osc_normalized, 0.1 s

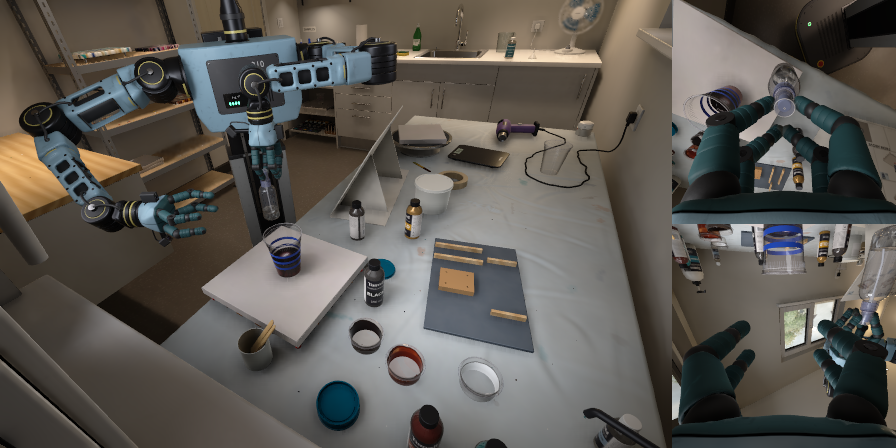R 449 -183 231, 33 94 -4, -94 34 2, 70, tips 18 -43 131, 19 43 131, -19 43 131, -19 -43 131. L 344 -9 244, 2 0 -100, -90 43 -2, 15, tips 19 16 131, 19 -15 130, -19 -7 131, -19 4 131. Base. Camera 1125 -91 602, -78 25 -57, 34 94 -6

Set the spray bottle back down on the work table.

[0.000, 0.000, 0.000, 0.000, 0.000, 0.000, -0.25, 0.000, 0.000, 0.000, 0.000, 0.000, 0.000, 0.000, 0.000, 0.000, 0.000, 0.000, 0.000, -0.031, 0.115, -0.046, -0.002, -0.007, 0.013, 1.00, 0.000, 0.000, 0.000, 0.000, 0.000, 0.000, 0.000, 0.000, 0.000, 0.000, 0.000, 0.000, 0.000, 0.000, 0.000]
